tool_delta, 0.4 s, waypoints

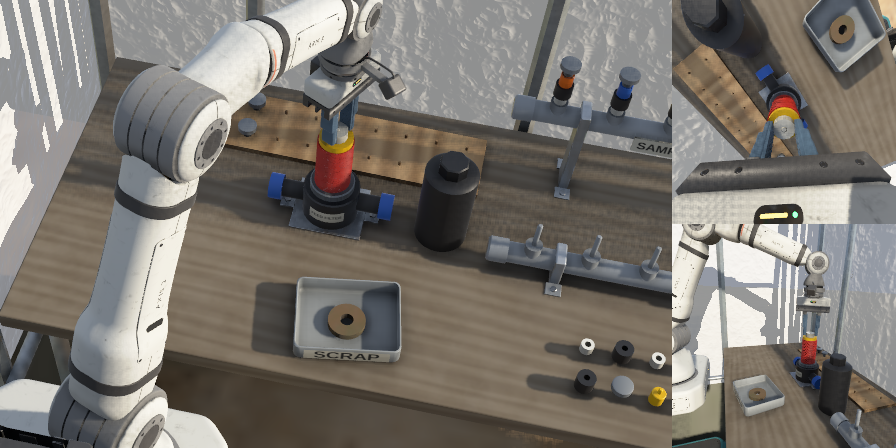R 74 1168 1079, 0 100 -1, -63 -1 -78, 29. Camera 1354, 5 79 61, 100 -6 0

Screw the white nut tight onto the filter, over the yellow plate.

R498500499500500512471
